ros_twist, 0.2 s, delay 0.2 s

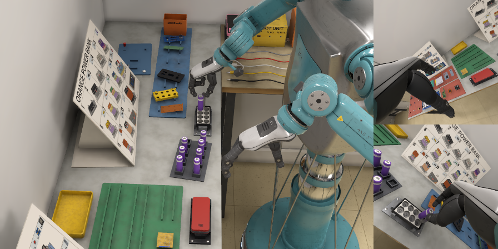R 396 -162 922, 3 -1 -100, 98 -20 3, 12, tips 15 28 124, 15 67 126, 7 44 65. L 393 409 1179, 0 0 -100, -100 0 0, 96, tips 15 12 123, 21 -106 124, 4 -106 125. Base. Camera 664 1145 1997, -12 -73 -67, -99 16 1

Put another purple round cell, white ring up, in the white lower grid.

right_twist: {linear: {x: 0.012, y: 0.086, z: 0.000}, angular: {x: 0.01, y: -0.01, z: 0.60}}
right_gripper: {position: 0.016}
right_thumb: {thumb_x: 0.000, thumb_y: 0.000, thumb_z: 0.000}
right_index: {index_x: 0.000, index_y: 0.000, index_z: 0.000}
right_middle: {middle_x: -0.005, middle_y: 0.008, middle_z: 0.014}
left_twist: {linear: {x: 0.000, y: 0.000, z: 0.000}, angular: {x: 0.00, y: 0.00, z: 0.00}}
left_gripper: {position: 0.096}
left_thumb: {thumb_x: 0.000, thumb_y: 0.000, thumb_z: 0.000}
left_index: {index_x: 0.000, index_y: 0.000, index_z: 0.000}
left_middle: {middle_x: 0.000, middle_y: 0.000, middle_z: 0.000}
cmd_vel: {linear: {x: 0.000, y: 0.000}, angular: {z: 0.00}}
